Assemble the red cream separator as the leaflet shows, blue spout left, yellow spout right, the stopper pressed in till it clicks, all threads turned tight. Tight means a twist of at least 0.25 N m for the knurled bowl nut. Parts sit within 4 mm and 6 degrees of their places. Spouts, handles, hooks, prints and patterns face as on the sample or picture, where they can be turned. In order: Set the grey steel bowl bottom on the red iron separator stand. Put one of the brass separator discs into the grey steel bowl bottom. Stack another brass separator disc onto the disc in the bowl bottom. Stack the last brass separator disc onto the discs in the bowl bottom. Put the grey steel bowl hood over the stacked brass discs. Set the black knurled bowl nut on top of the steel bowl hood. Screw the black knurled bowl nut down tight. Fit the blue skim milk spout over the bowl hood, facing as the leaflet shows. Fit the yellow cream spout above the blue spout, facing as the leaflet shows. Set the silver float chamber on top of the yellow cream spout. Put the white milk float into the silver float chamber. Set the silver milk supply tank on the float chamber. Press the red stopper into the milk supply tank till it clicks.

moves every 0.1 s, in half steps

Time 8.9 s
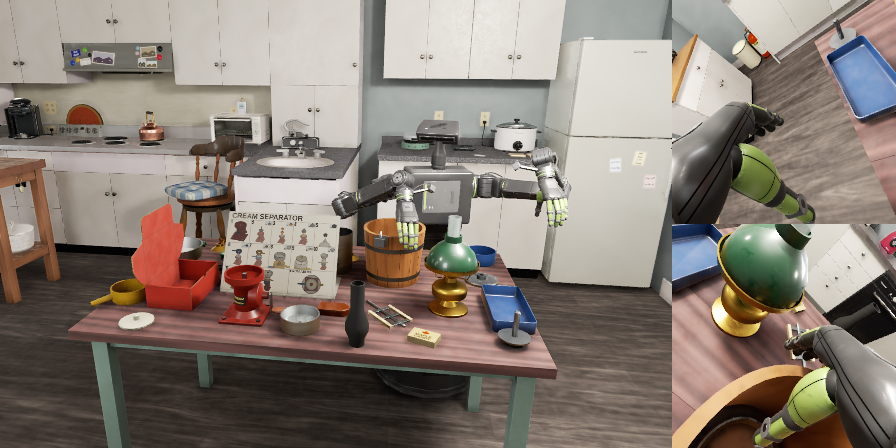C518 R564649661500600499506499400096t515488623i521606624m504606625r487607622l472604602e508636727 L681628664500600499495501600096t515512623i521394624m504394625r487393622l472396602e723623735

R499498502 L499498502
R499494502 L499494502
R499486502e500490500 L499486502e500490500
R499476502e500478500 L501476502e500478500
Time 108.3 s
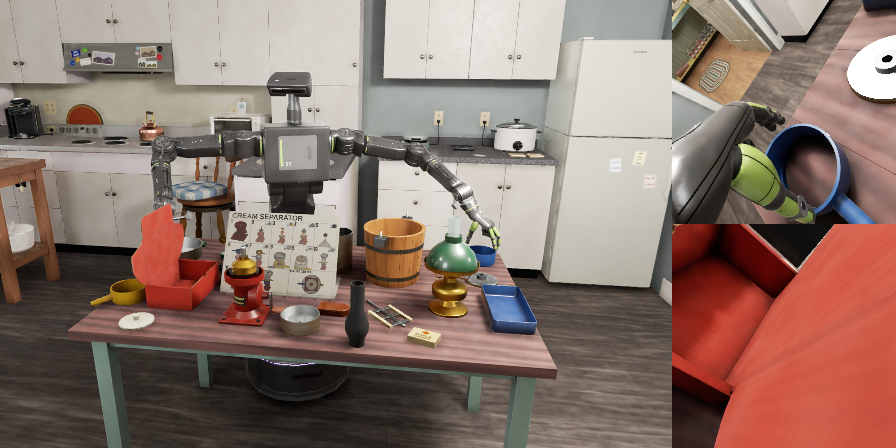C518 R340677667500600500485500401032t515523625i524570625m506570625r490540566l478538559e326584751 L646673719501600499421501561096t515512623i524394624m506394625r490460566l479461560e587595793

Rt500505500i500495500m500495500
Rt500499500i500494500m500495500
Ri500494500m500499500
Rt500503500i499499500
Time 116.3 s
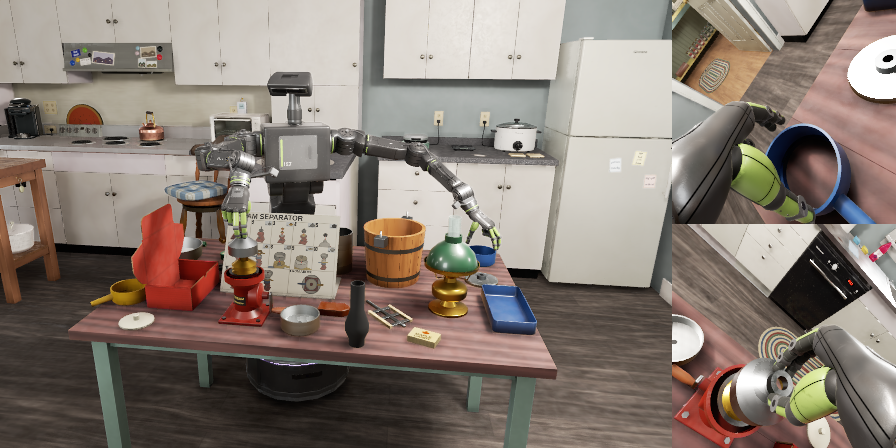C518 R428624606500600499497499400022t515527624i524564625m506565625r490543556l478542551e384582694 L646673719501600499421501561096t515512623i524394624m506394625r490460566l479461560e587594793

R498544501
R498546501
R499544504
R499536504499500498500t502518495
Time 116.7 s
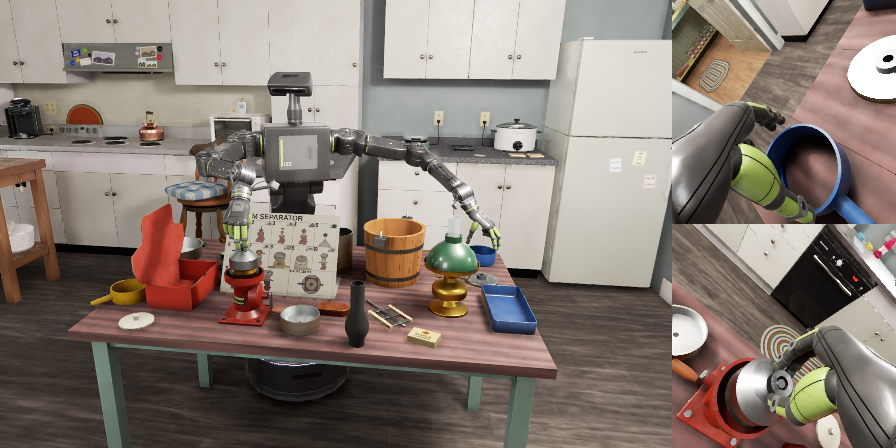C518 R428634606500600499497499400022t514527624i524564625m506565625r490543556l478542551e384587694 L646673719501600499421501561096t515512623i524394624m506394625r490460566l479461560e587594793

R498526501
R498514501
R497506503
hold
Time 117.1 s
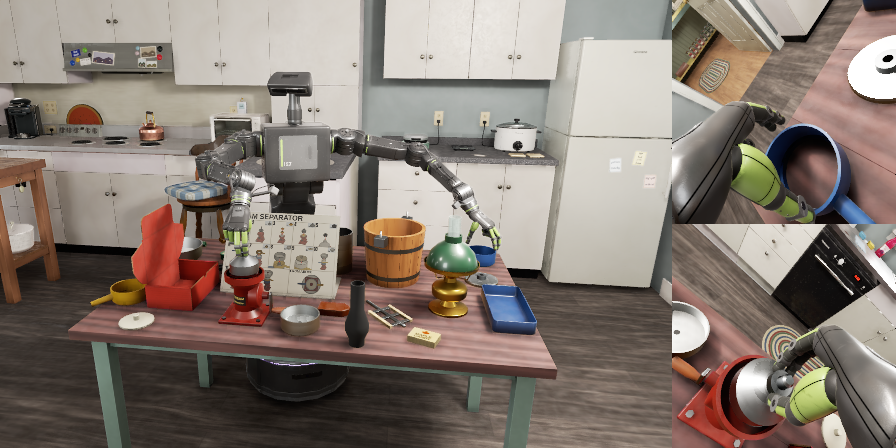C518 R428638606501600498497498400022t515527624i524564625m506565625r490543556l478542551e384590695 L646673719501600499421501561096t515512623i524394624m506394625r490460566l479461560e587594793

hold
hold
hold
hold
R497498503
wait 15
Lt500501500i500498500
Lt500507497i499491496m500495497r500500504l500500502
Lt498515492i498485491m499487492r499490530l500499518
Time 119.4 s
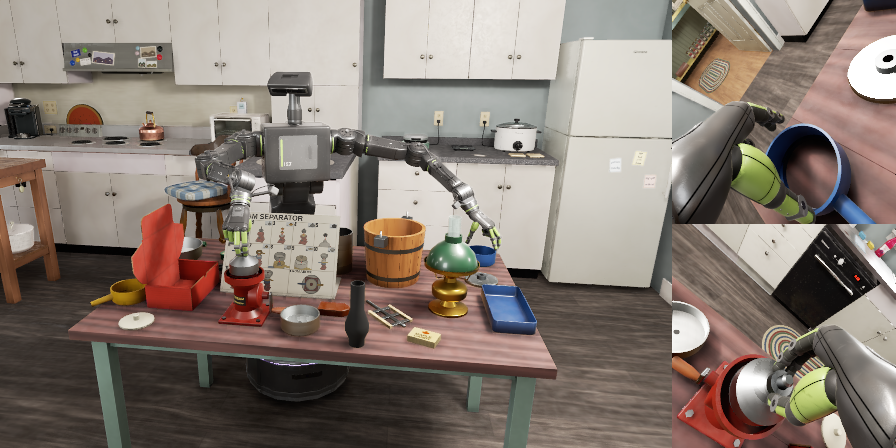C518 R428638606501600498497498400022t515527624i524564625m506565625r490543556l478542551e384590695 L646673719501600499421501561096t515515622i524391623m506393625r490460567l479461560e587594793

Lt500519487i497480485m499481487r495450549l496476542
Lt503517487m498482487r495421536l490437537
Lt503510491i499489490m499488491r499421506l488418505
Lt499504495i500495495m499494495
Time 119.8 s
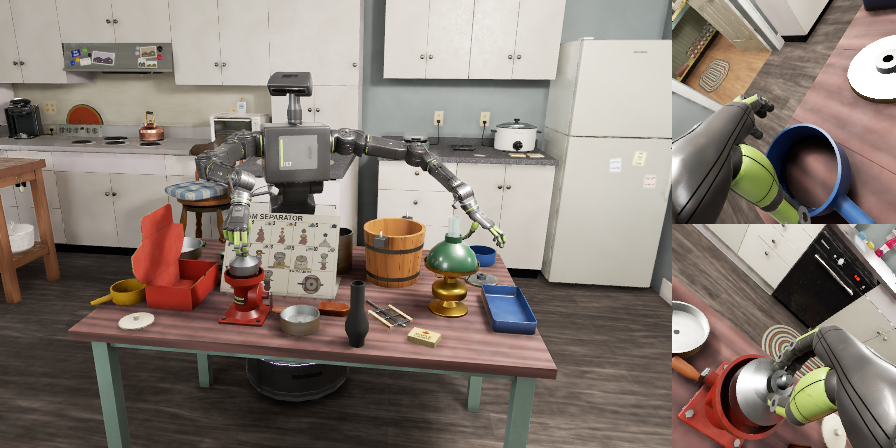C518 R428638606501600498497498400022t515527624i524564625m506565625r490543556l478542551e384590695 L646673719501600499421501561096t517535608i521372609m504372610r485387614l469402604e587594793

Lt497501498m500498498r502482491l499474481
Rt502517496 Lt499499500i500502501m500502501r501498499l503494494
Rt501508498i499496498m500495498 L498502501t500496505i500507506m500505505r500505504l504502502
R497498503500502500500t500499500i500501500m500501500 L498510501i500506505l502502503
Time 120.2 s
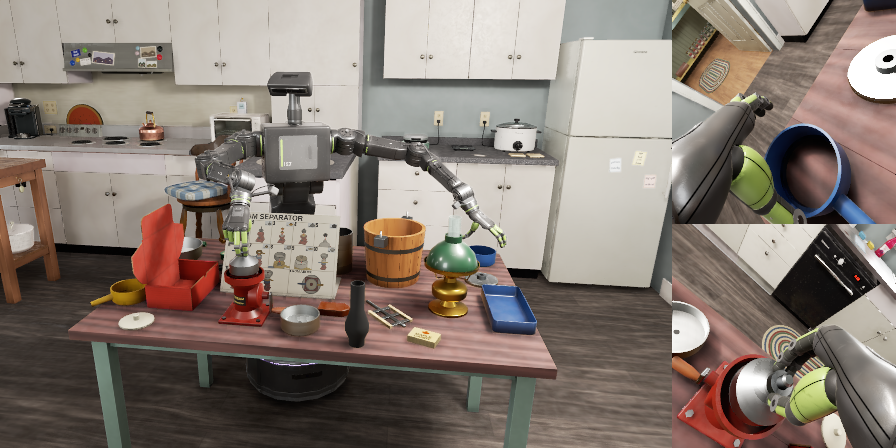C518 R428638606501600498497498400023t515527624i524564625m506565625r490543556l478542551e384590695 L646674719501600499421501561096t515535608i521372609m504372610r488372607l470378587e587594793

Rt500498500i500502500m500502500 L496524501t500497504i500507505m500505504r500505504l502503504
R498496501t500496500i500504500m500504500 L496536501499500502500t500497503i500507505m500506505r500504504l501504504
R498496501t500489500i500513500m500511500r500498502l500499502 L496534501t500496502m500506504r500504504l501505505
Rt500494500i500509500m500507500r500499504l500499503 L498526501t500496502i500505504m500506504r500505504
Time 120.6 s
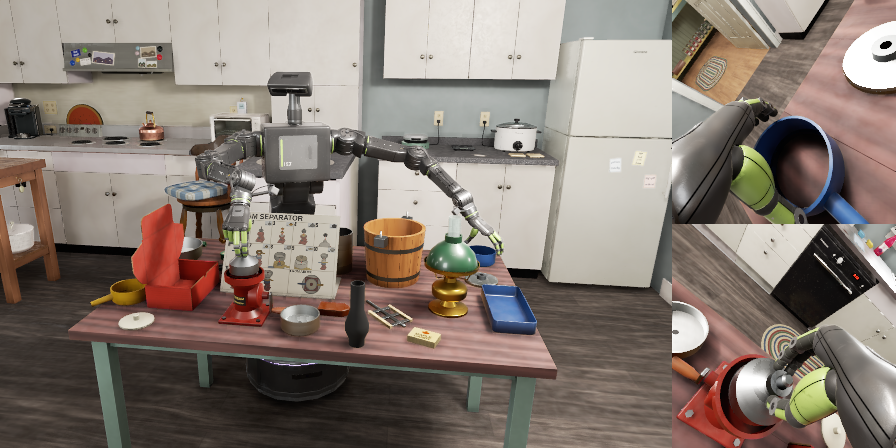C518 R428638606501600498496498400034t515522624i524570625m506571625r490543556l478542551e384589695 L646681719499600499420500561096t515530613i521381616m504379617r488378612l471383592e586598790

R497488503t500494500i500508500m500507500r500497504l501498506 L498514501t500497502i500505504m500506504r500506504l500504504
R497476503r500499506l501499504 Lt500497502i500506504m500505504r500506504l500505504
R495456505r500499503l500500503e499474498 Lt500497501i500507504m500505503r500505503l500505504
R490438512r500500502l500500502 Lt500496502i500507503m500506503r500505503l500505504
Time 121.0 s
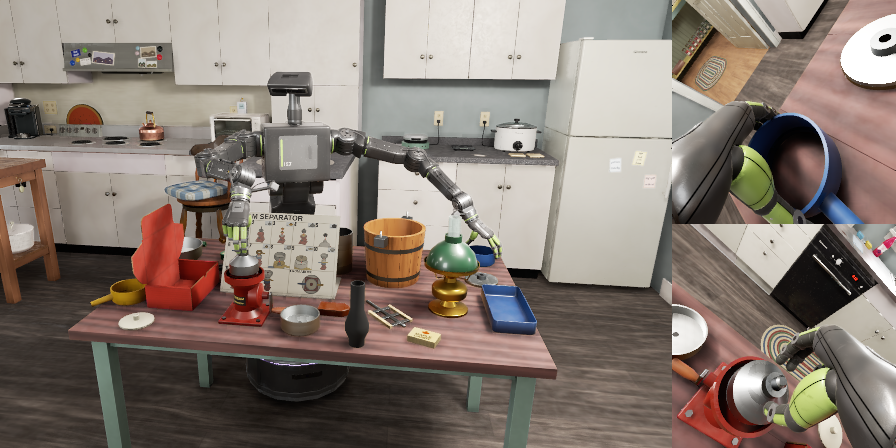C518 R428633606501600498496498400047t515516624i524578625m506578625r490540562l478540557e383587695 L646683719500600499420500561096t515526615i521387621m504386621r488385617l472389597e586599789

R474436532r500500502 Li500502501m500506503r500505503l500505503
R454454562500498500500 Lt500501500m500505503r500505503l500504503
R437474582502492501500r500500502l500500501 Lm500505502r500505503l500506504
R431490591502486499500r500500502 Lm500505501r500505502l500504503
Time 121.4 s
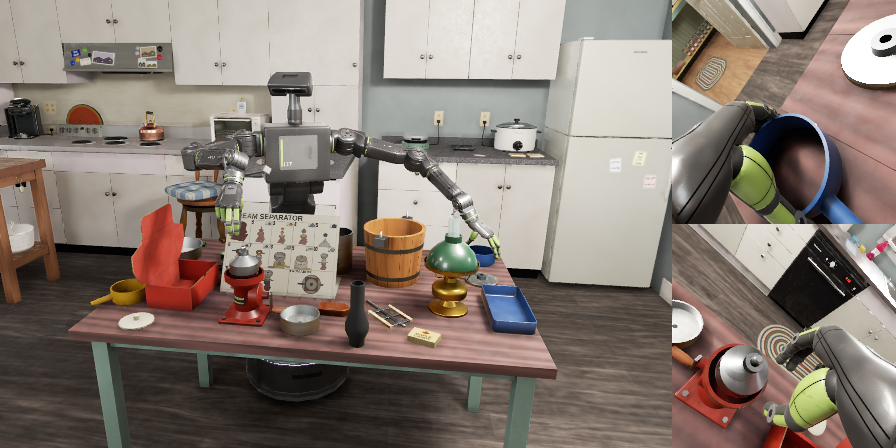C518 R419623618500600498498498400047t515516624i524578625m506578625r490540564l478540558e367583700 L646683719500600499420500561096t515525616i521388621m504392624r488391621l471394601e586599789

R430502593502484499500e397498564 Lt500494503i500505502m500501500r500505501
R432508593502482501500l501499501 Lt500484506i500509503m500502500
R435514592502482501500 Lt500476508i500514504m500505501
R434518594502482499500 Lt500477506i499516504m500509501r500504501
